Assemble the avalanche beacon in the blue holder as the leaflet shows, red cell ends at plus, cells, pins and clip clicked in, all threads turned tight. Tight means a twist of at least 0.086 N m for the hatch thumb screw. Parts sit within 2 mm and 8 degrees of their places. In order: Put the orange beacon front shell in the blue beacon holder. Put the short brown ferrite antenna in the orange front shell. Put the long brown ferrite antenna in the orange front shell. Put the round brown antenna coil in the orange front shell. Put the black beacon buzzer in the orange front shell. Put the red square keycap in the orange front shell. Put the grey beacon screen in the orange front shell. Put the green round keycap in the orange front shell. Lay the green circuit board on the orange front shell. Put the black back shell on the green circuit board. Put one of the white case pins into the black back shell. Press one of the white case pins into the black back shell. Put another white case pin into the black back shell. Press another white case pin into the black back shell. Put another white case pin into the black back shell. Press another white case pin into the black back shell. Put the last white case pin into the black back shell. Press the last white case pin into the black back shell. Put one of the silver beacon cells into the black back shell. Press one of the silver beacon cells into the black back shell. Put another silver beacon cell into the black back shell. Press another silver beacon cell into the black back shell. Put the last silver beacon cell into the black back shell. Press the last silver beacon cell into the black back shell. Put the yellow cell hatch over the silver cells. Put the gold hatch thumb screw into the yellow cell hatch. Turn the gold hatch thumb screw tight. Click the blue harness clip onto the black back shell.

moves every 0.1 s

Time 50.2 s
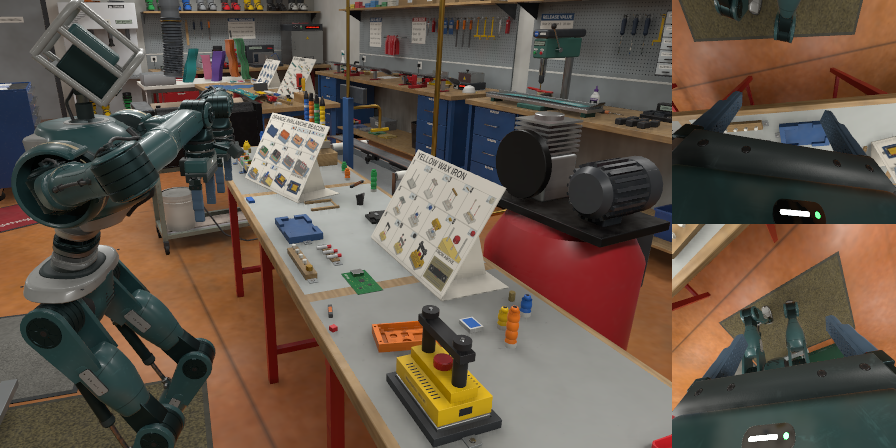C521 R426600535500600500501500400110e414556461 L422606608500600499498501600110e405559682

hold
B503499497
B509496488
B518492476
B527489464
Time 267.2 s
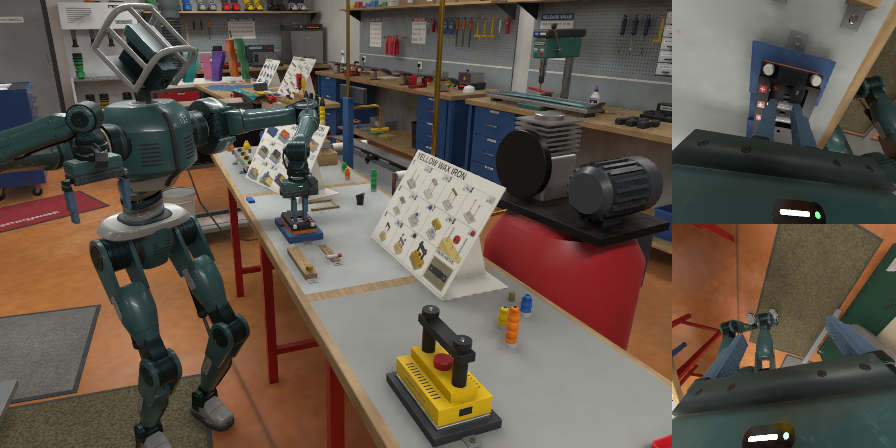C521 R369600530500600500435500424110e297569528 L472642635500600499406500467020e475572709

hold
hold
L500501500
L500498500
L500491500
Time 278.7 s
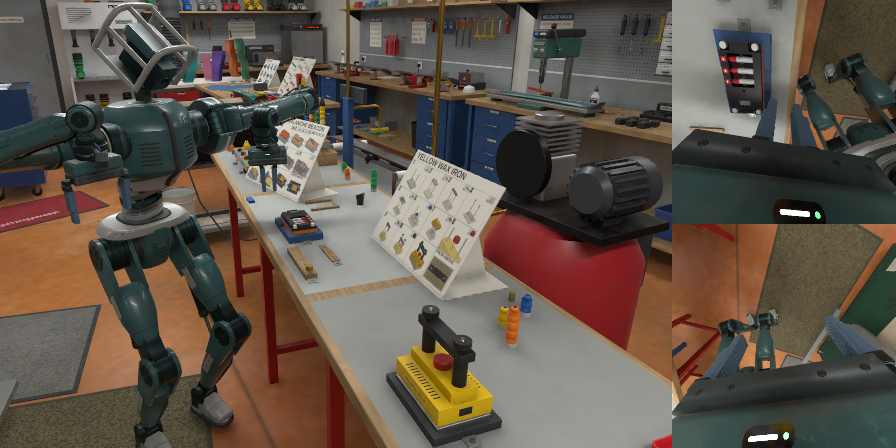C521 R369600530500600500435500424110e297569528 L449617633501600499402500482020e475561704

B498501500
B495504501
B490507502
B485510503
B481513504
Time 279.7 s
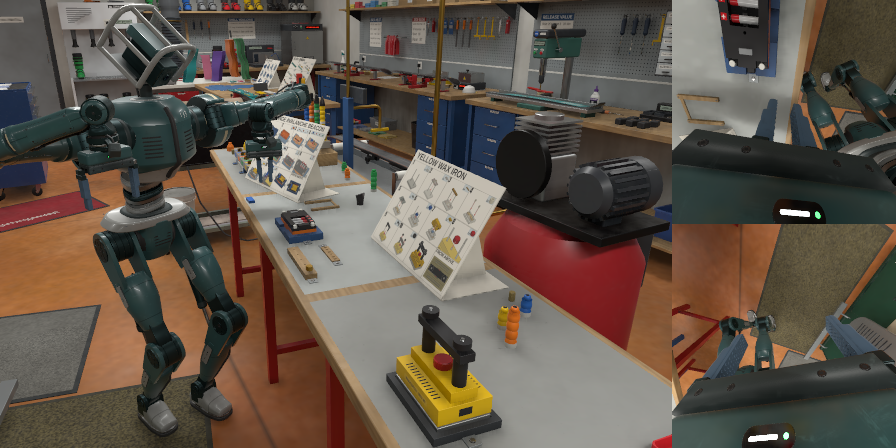C521 R366600555500600500438500422110e295569549 L443617660501600499402500479020e467561730

B460527508
B457529509
B455530510
B453532511
B450534511
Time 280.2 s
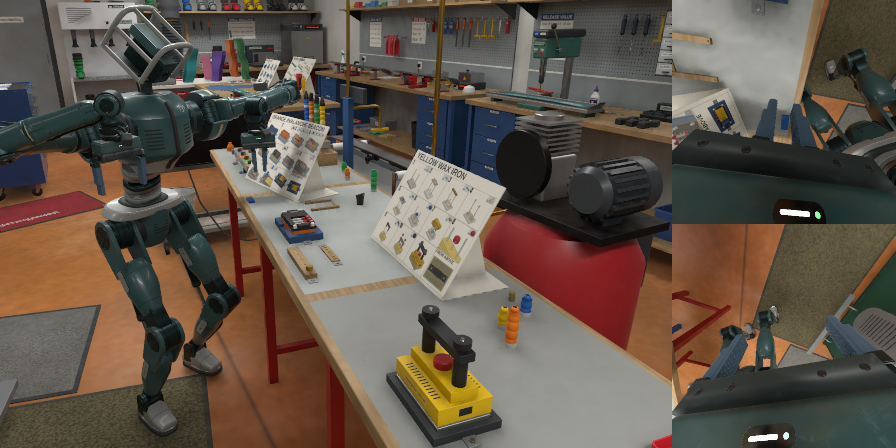C521 R361600584500600500441500419110e290569574 L434618692501600499403500475020e455561762

B448535511
B447535511
B445537512
B444537512
B443538512
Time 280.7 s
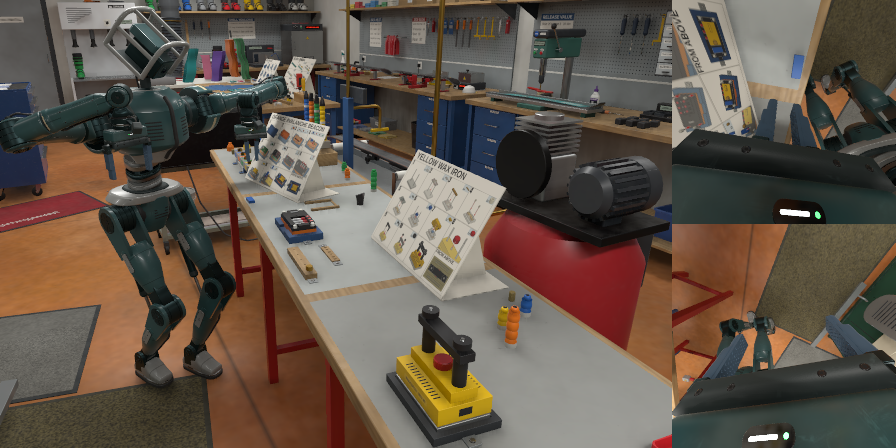C521 R354600620500600500445500417110e283569606 L421618731501600499404500471020e440561801

B442538512
B442539513
B443538513
B443538513
B444537512
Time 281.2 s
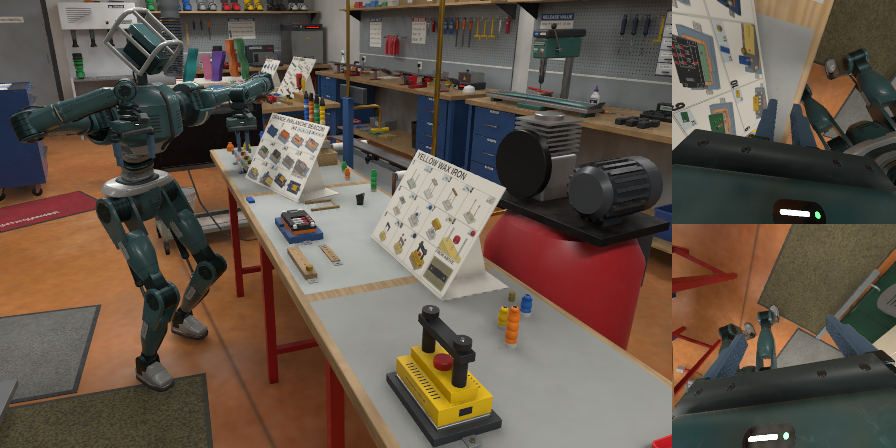C521 R344600657500600500449500414110e275569640 L406617771501600499406500466020e421561842

B445537511
B446536511
B448535512
B449534511
B452532510
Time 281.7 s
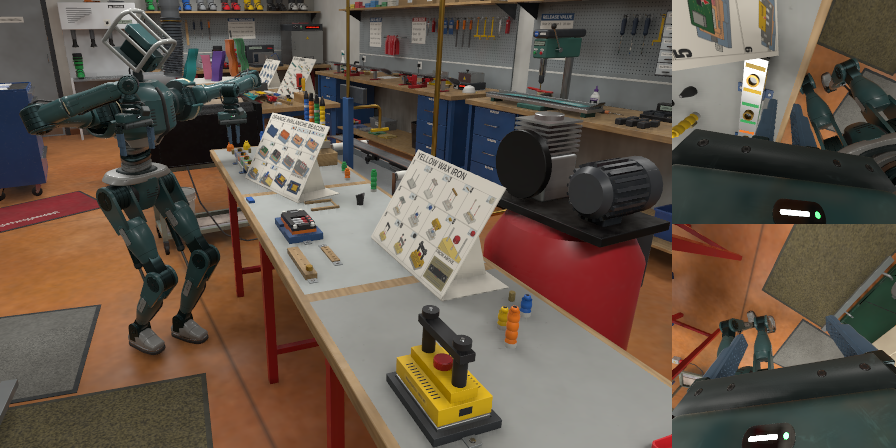C521 R334600690500600500452500412110e265569670 L391617807501600499407500462020e403561879

L500500500 B455530510
B457529510
B460527509
B464525508
B467522507
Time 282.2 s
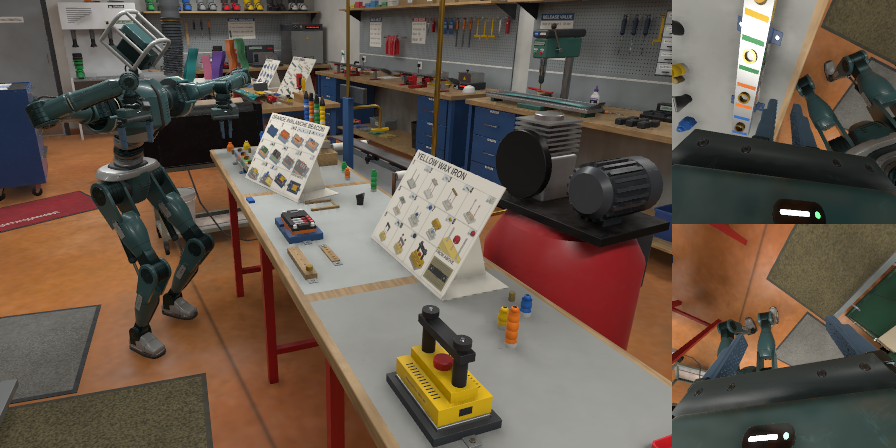C521 R325600715500600500456500410110e257569694 L378617834501600499409500459020e387561907

B470520506
B473518505
B477515505
B482512504
B486510503
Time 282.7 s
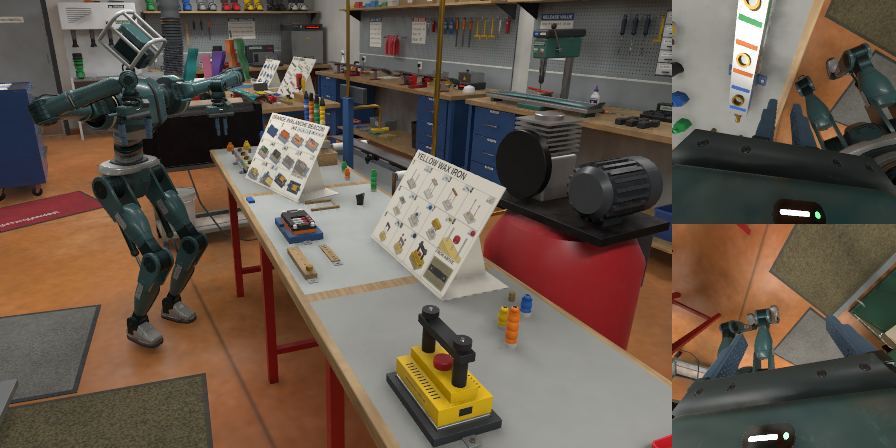C521 R319600729500600500457500410110e251569708 L370617849501600499410500457020e377561924

B490507502
B494504502
hold
hold
hold
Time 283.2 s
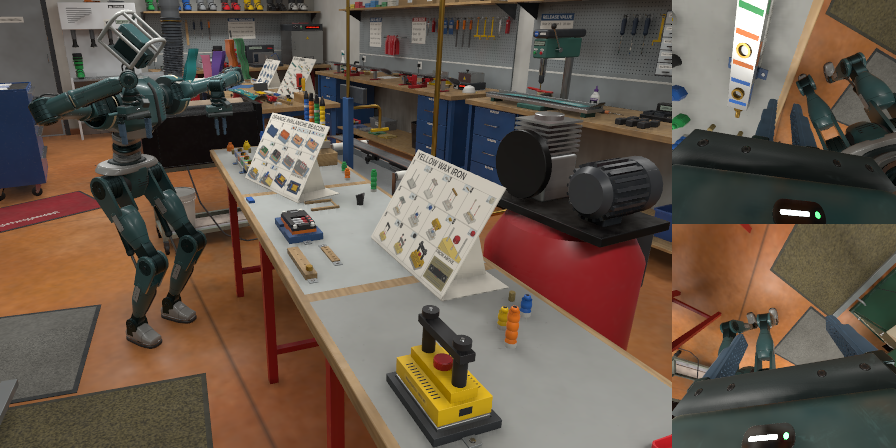C521 R319600731500600500458500409110e250569711 L369618852501600499410500457020e374561927

hold
L501500501500499500500
L506503506500494500500
L513506512500488500500
L525510523500477500500
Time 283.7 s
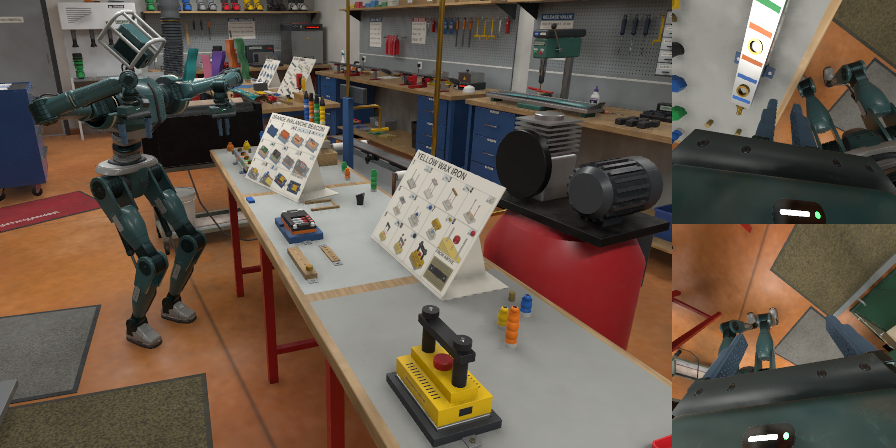C521 R319600731500600500458500409110e250569711 L373619855501600499417500445020e373563930

L535514534500466500500
L540517541500460500500
L542517544500458500500
L542516546501456500500
L541515547501456500500
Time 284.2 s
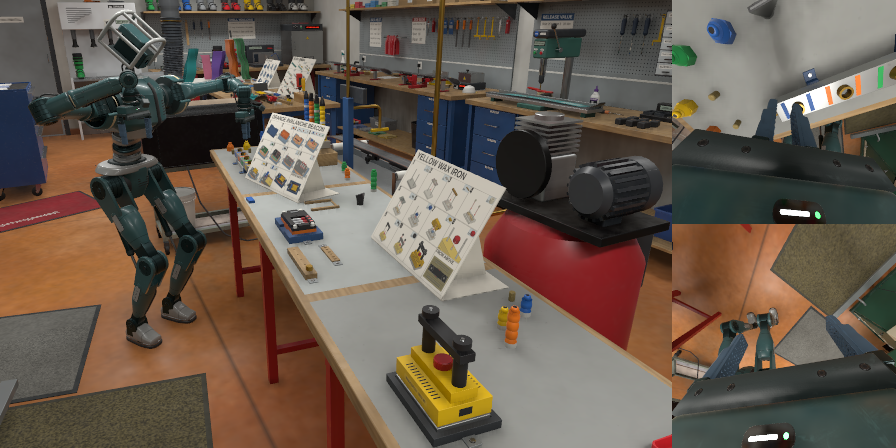C521 R319600731500600500458500409110e250569711 L396628879500600499481499402020e363571946

L540514550501455500500e484505515
L538513551501455499500
L536511551501456499500
L535510553501455500500
L534508555501454499500
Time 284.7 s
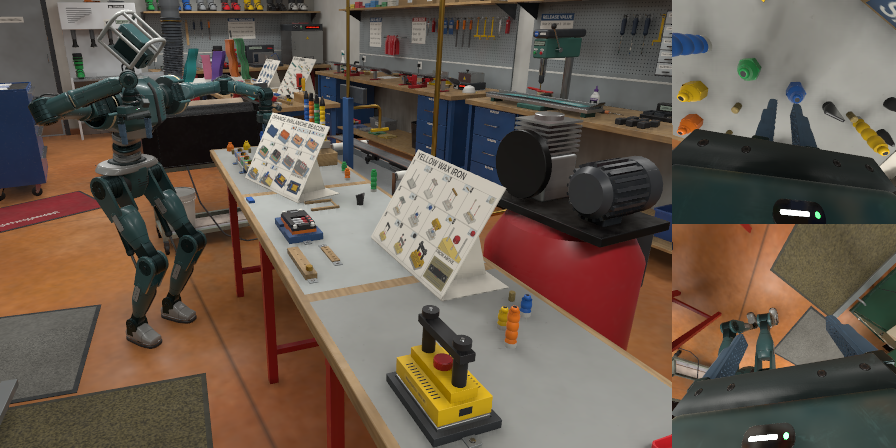C521 R319600731500600500458500409110e250569711 L417635908499600500563500422020e356574952

L531506556501454499500
L528504557501455499500
L527503559501455499500
L524506558501457499500
L520511553501461499500e509498491
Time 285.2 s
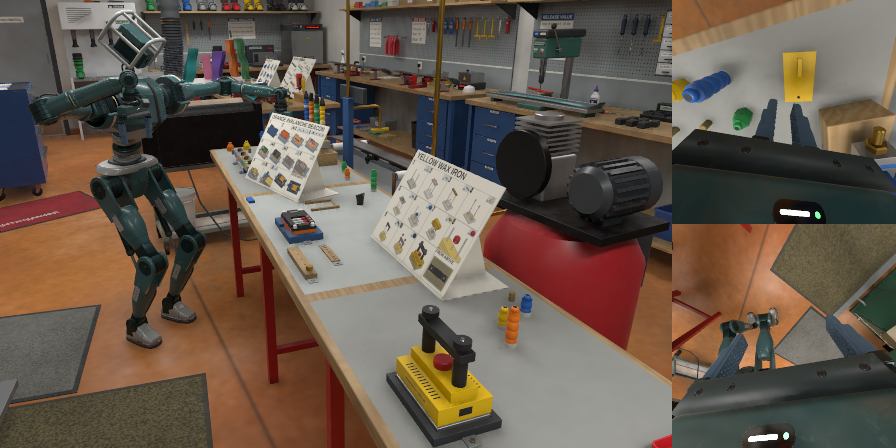C521 R319600731500600500458500409110e250569711 L431638940500600500600500495020e356576952

L514518537501472500500
L509522519501484499500
L504518507
L502509502500499499500
L501503499
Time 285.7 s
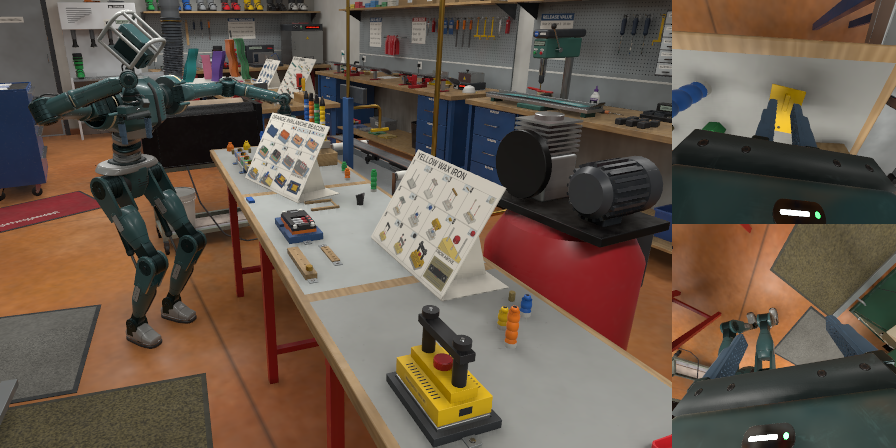C521 R319600731500600500458500409110e250569711 L434646948500600500599500517020e360576948

hold
hold
L500500500
hold
hold
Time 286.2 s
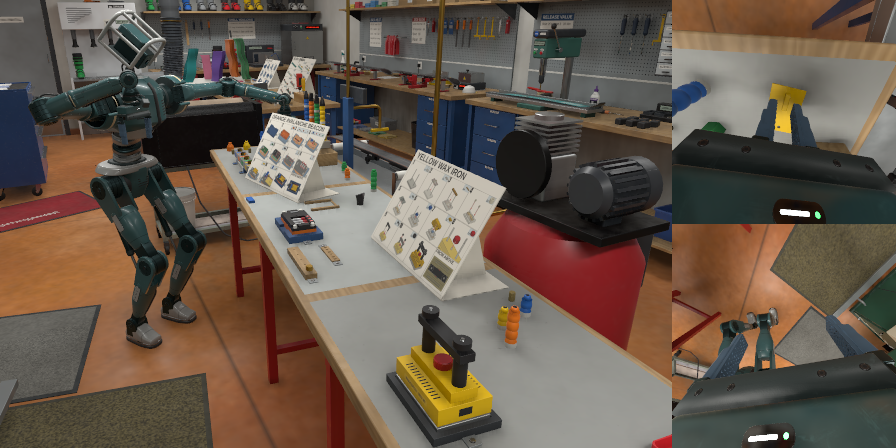C521 R319600731500600500458500409110e250569711 L434646948500600500599500517020e360577948

L501502499
L502505499500501500500
L502509499
L502512499500501500500
L501510499
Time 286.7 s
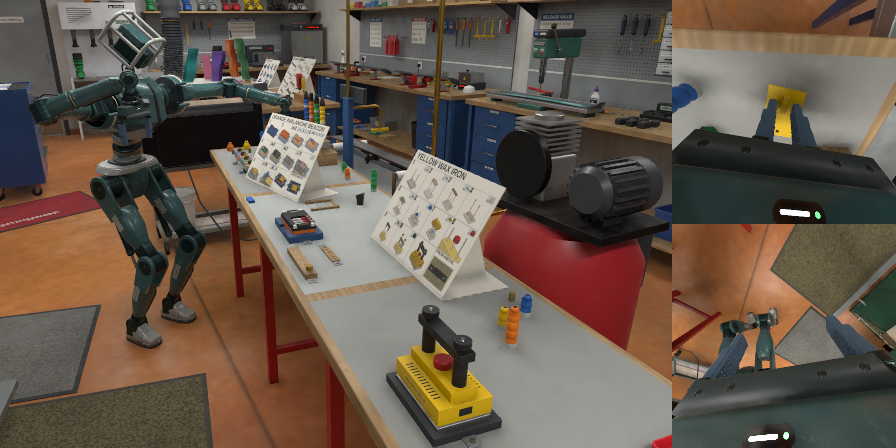C521 R319600731500600500458500409110e250569711 L435651947500600500599500515020e362578947

L500507500
hold
hold
hold
L500500500500500500480
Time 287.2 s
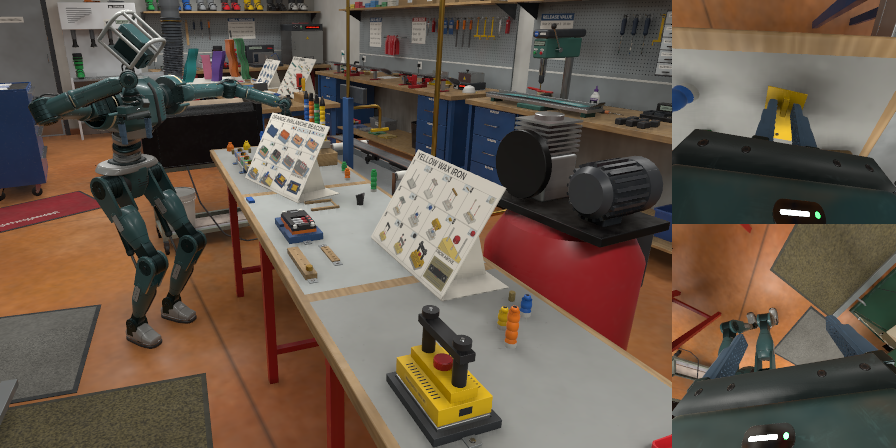C521 R319600731500600500458500409110e250569711 L435652947500600500599500515020e362578947

hold
hold
hold
hold
hold
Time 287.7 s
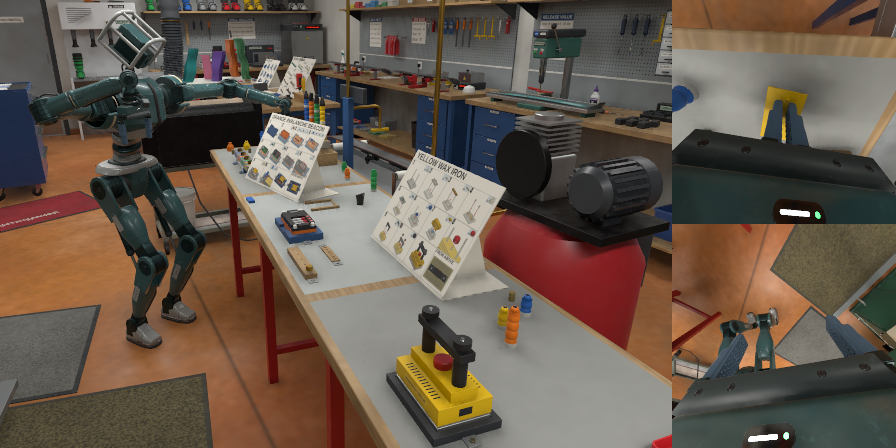C521 R319600731500600500458500409110e250569711 L435652947500600500599500515007e362578947

hold
hold
L501491500
L501480500
L500464499
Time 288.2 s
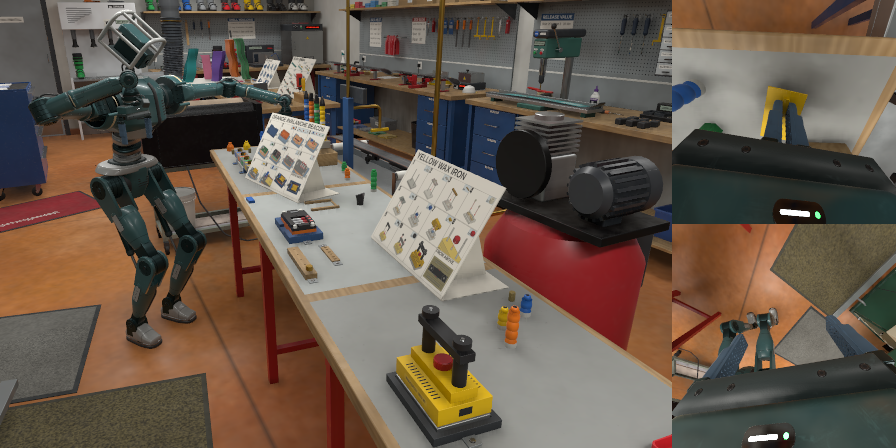C521 R319600731500600500458500409110e250569711 L435646947500600500599500515007e361577947

L500451498500501500500
L499443497500502501500
L499441496500504501500
L498440492500506501500
L497440487500510500500
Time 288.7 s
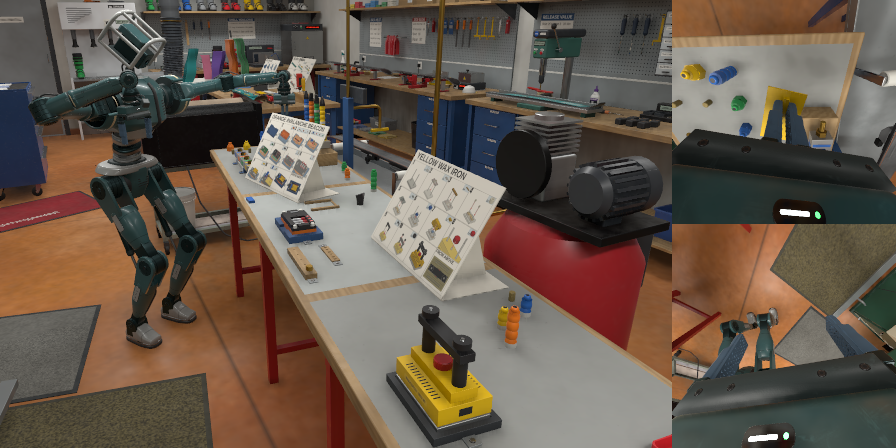C521 R319600731500600500458500409110e250569711 L434614944500600500600500507007e360571948

L493447476500518500500e501484497
L489457464500528501500e500485497
L483476452500538501500
L478492444499546501500
L473500442499549501500
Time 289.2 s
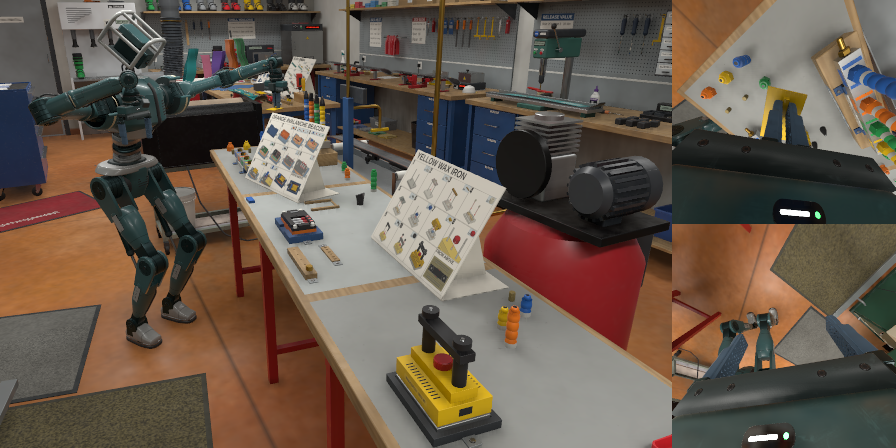C521 R319600731500600500458500409110e250569711 L425598920500600501582500443007e359566948

L469501444499549501500
L466501446498549501500
L464501448498550501500
L462501449499550501500e503493496
L460500450499549501500e505492494
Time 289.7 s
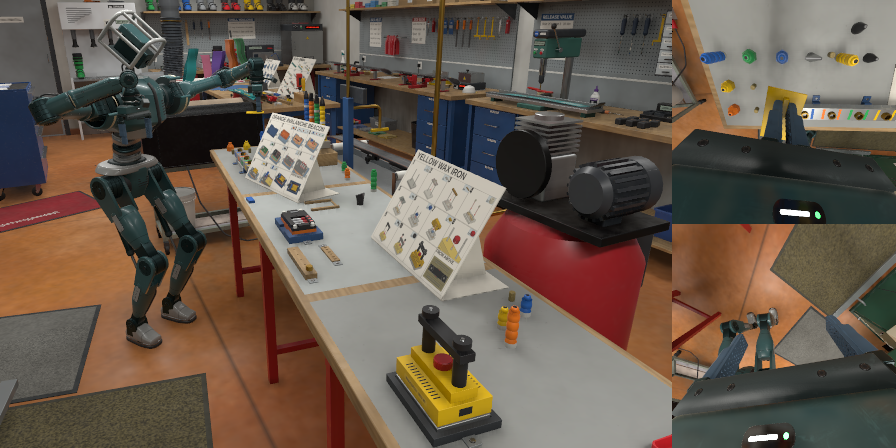C521 R319600731500600500458500409110e250569711 L405598892501600501503501400007e359565948

L456500451499550502500e508493491
L455501454499549502500
L455500457499547501500
L458500462499543501500
L468501472499532502500
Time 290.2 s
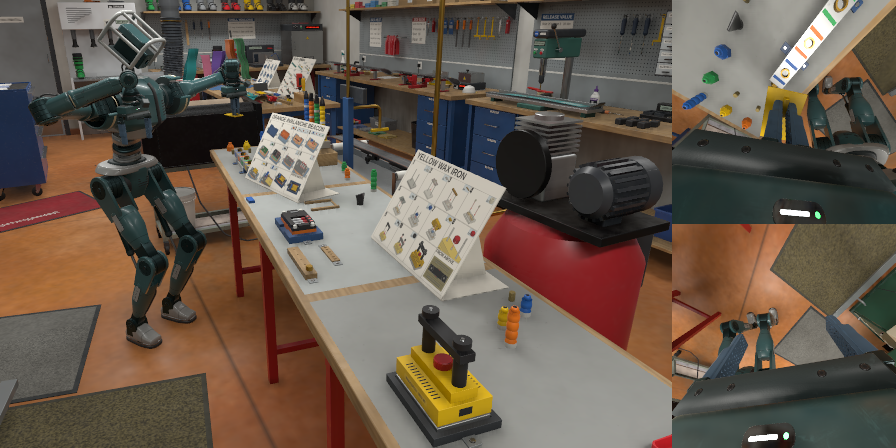C521 R319600731500600500458500409110e250569711 L382598870501600501426501433007e364561942

L479501482499520502500
L490501491499510501500
hold
hold
L500500500
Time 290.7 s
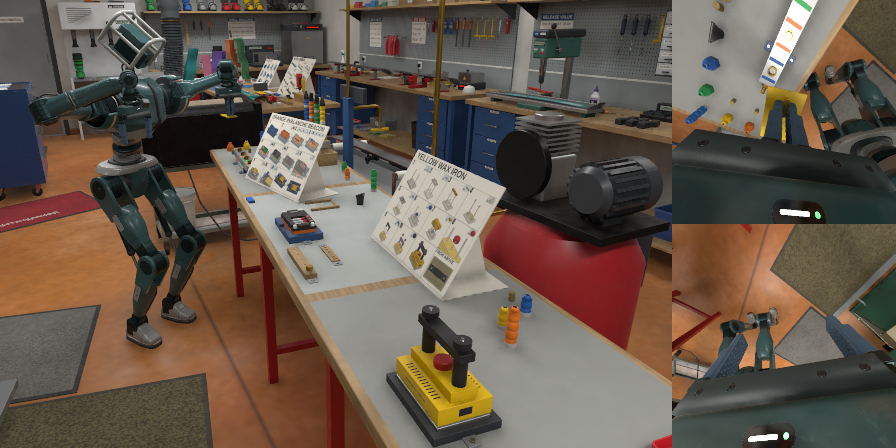C521 R319600731500600500458500409110e250569711 L378599866500600500418500443007e366560939

hold
B503498500
B506496499
B511493498
B515490497
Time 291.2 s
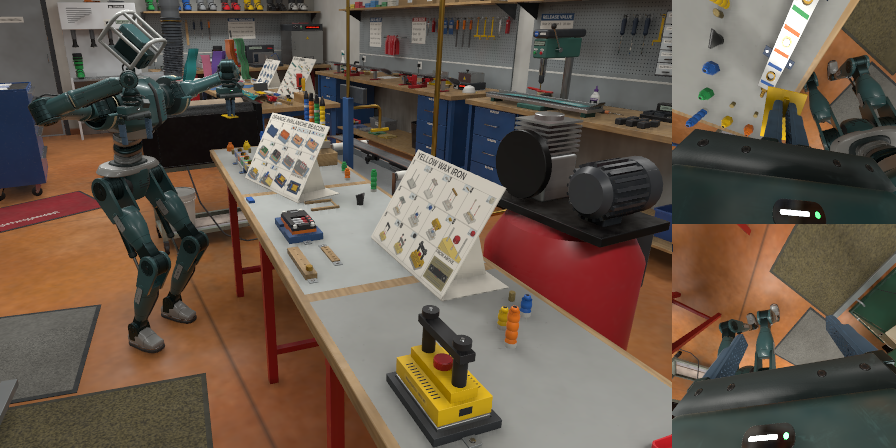C521 R320600728500600500457500410110e251569708 L380598863500600500418500443007e368560936

B520487496
B524485495
B527483494
B531480494
B535477493
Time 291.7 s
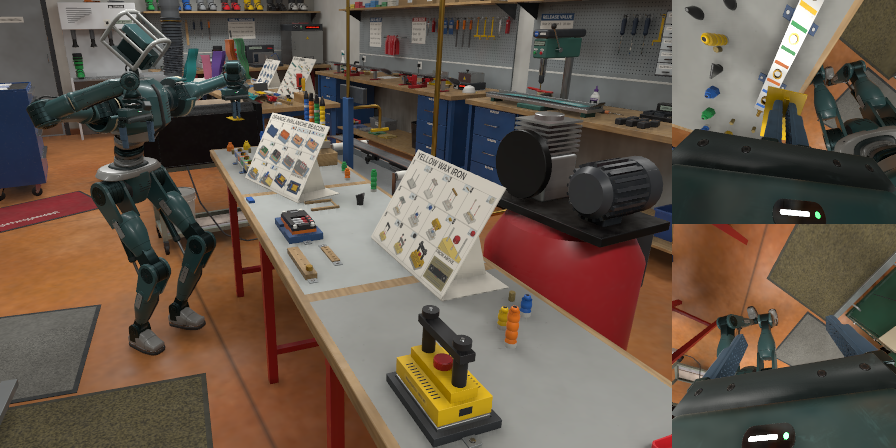C521 R327599712500600500455500411110e257569695 L390598846500600500416500445007e378560921

B539474492
B543473492
B546471492
B548469491
B550467490
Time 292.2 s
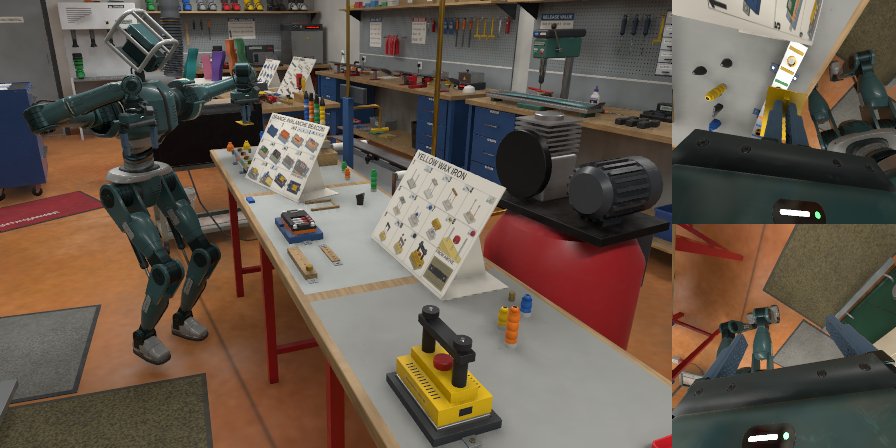C521 R338600685500600500452500412110e267569671 L405599816500600500415500448007e396560893

B553465489
B554464489
B556463489
B558462488
B559462488
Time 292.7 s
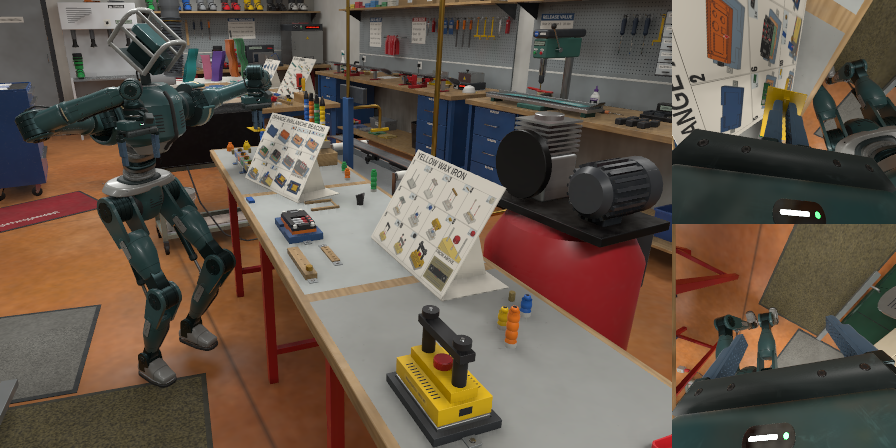C521 R350600650500600500449500414110e278569640 L423599778500600500412500452007e417560856

B560461488
B561460488
B561461488
B562460488
B560461489
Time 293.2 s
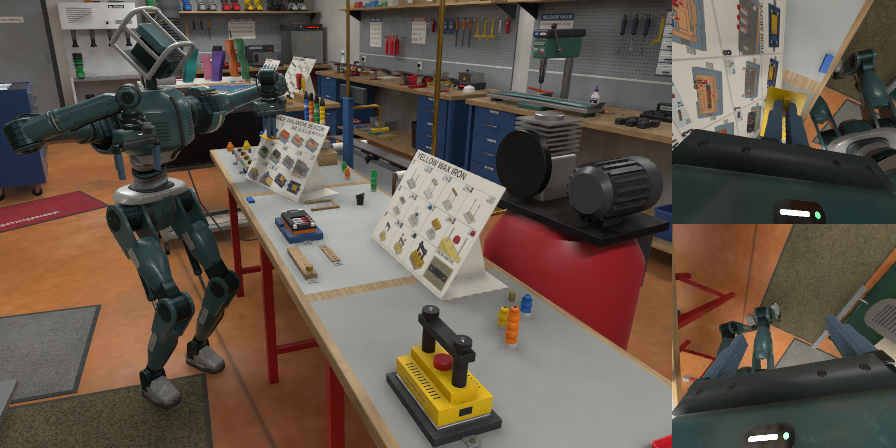C521 R362600612500600500445500417110e290569605 L441599737500600500410500456007e438560814

B559461489
B558462488
B556463488
B555464489
B553466490
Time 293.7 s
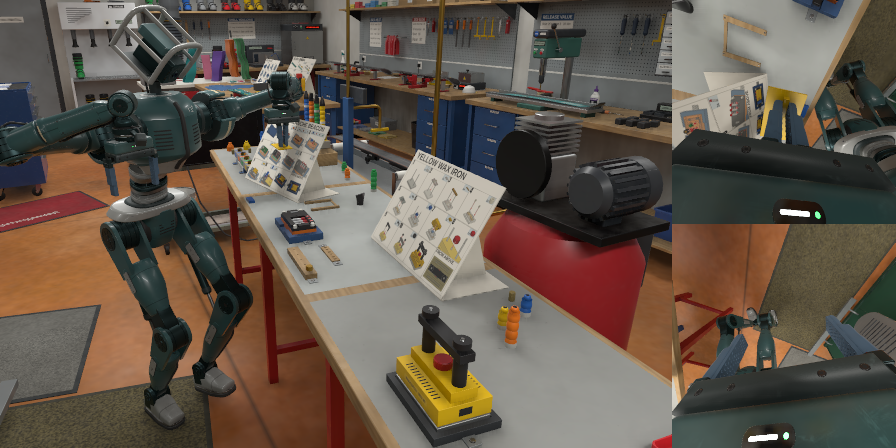C521 R372600576500600500441500419110e299569572 L456599697500600500408500460007e456560774

B551467490
B549468490
B546470491
B543473492
B539475492
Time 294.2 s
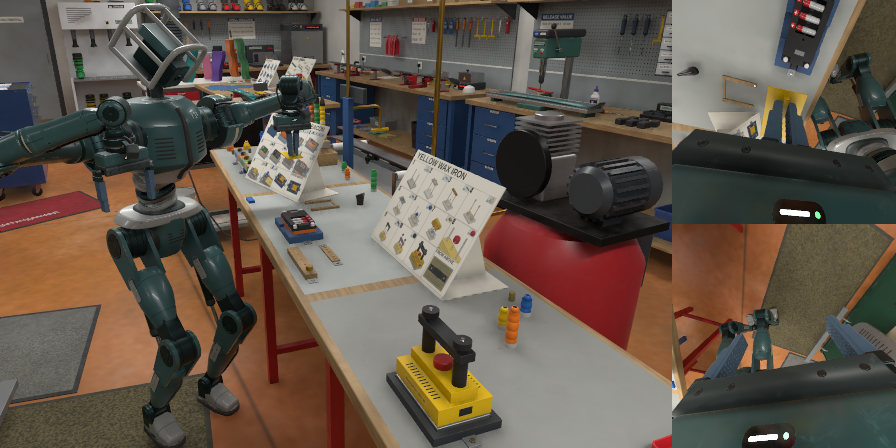C521 R378600546500600500438500421110e306569544 L466599664500600500407500463007e470560741

B536477493
B533478494
B528481495
B524484495
B521487496
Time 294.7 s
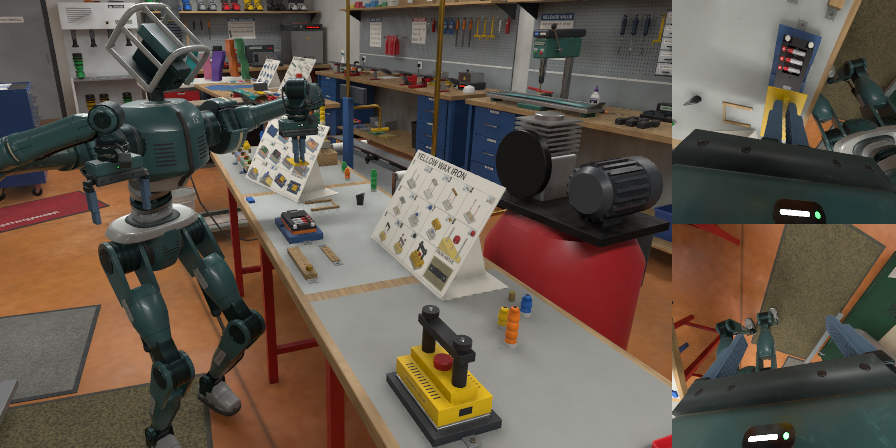C521 R381600528500600500437500423110e309569526 L472598644500600500406500465007e478560719

B517490497
B512492497
B507495498
hold
hold
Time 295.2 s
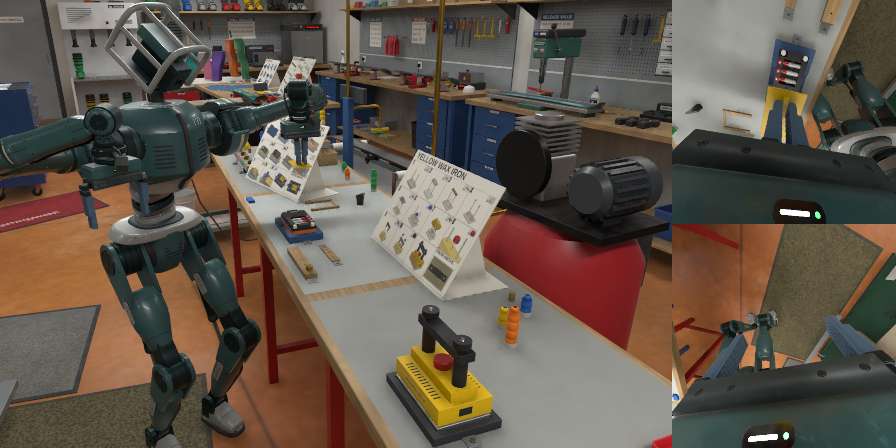C521 R382600522500600500436500423110e310569520 L474598638500600500406500466007e481560711

hold
hold
hold
L499504495
L498510490
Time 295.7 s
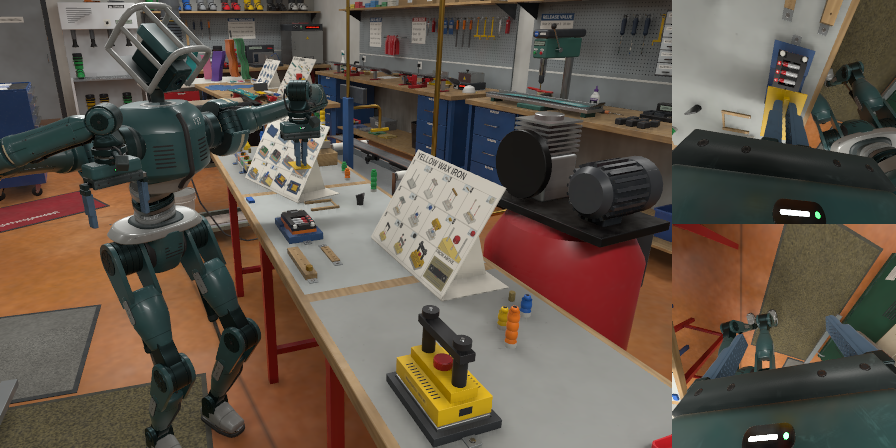C521 R382600523500600500436500423110e310569520 L474600637500600500406500466007e481560711

L497521487500501500500
L496532487
L497540491
L499545496
L499546499
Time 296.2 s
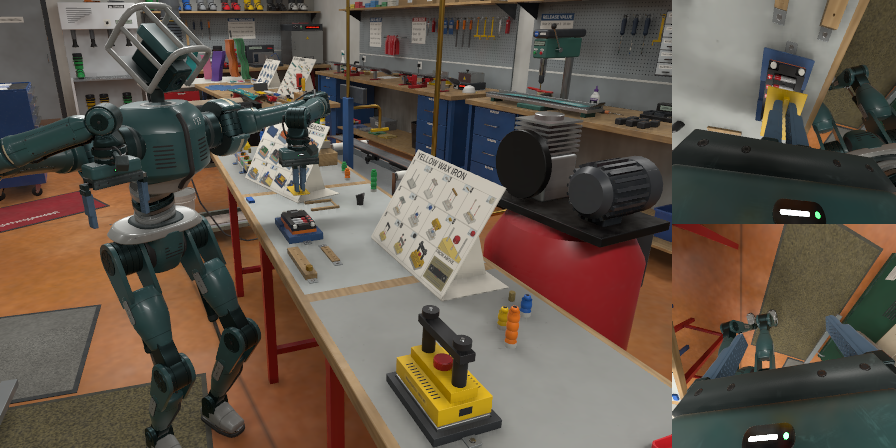C521 R382600523500600500436500423110e310569520 L472620632500600500406500466007e484565706

L499546500e502512499
L499538500
L500528500
L500518501
L500508501
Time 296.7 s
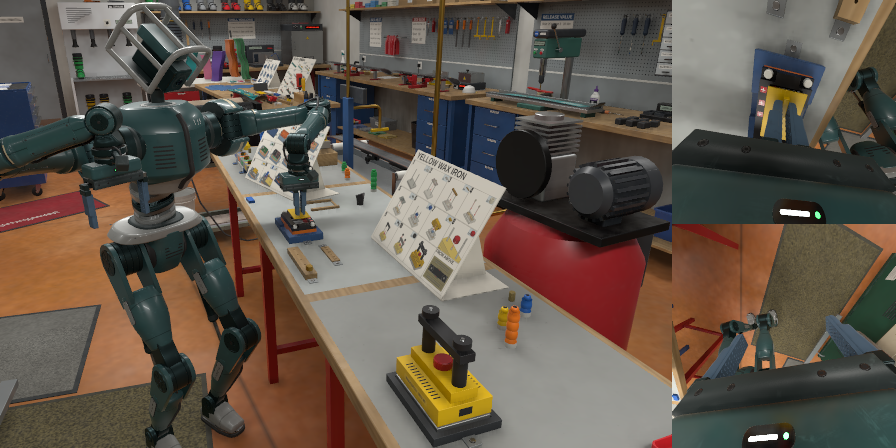C521 R382600523500600500436500423110e310569520 L472637632500600500406500466007e485571705

L500502500
hold
hold
L500500500
hold
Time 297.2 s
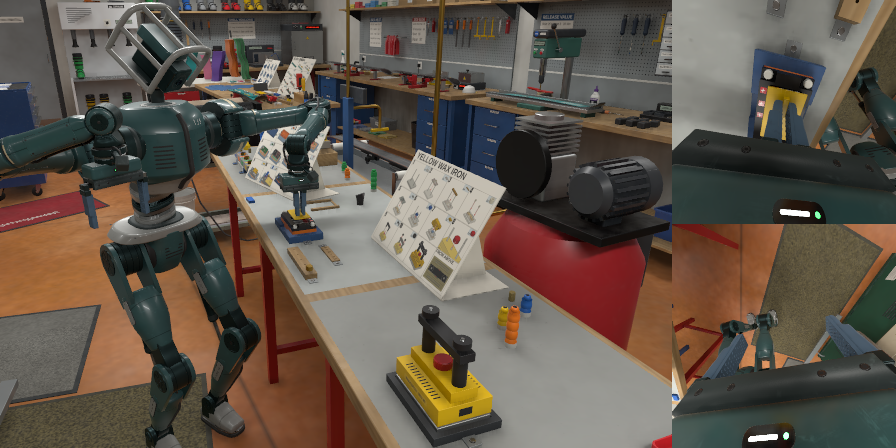C521 R382600523500600500436500423110e310569520 L472637632500600500406500466007e485571706

hold
hold
hold
hold
hold
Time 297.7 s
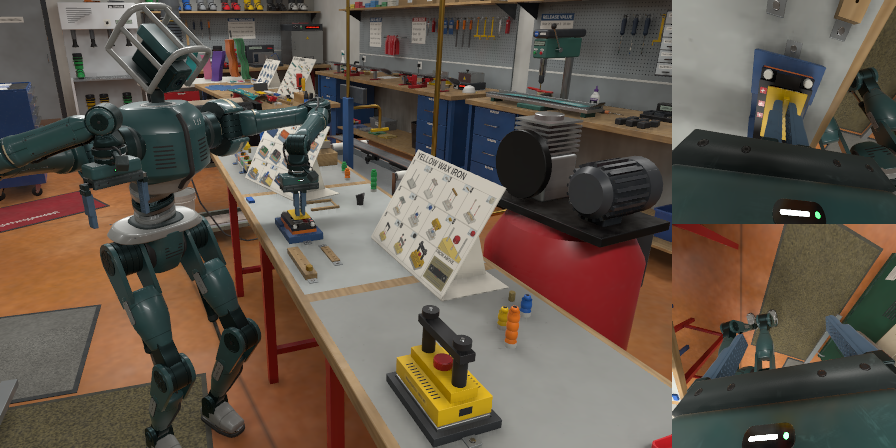C521 R382600523500600500436500423110e310569520 L472637632500600500406500466007e485571705

hold
L500500501
hold
L500500500
hold
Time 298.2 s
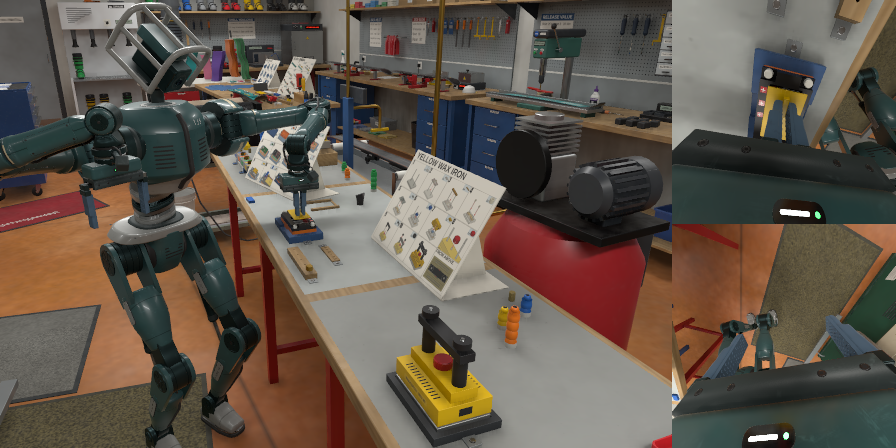C521 R382600523500600500436500423110e310569520 L472637632500600500406500466007e485571706

hold
hold
L500504500499500499500
L501508500498500499500
L501508500
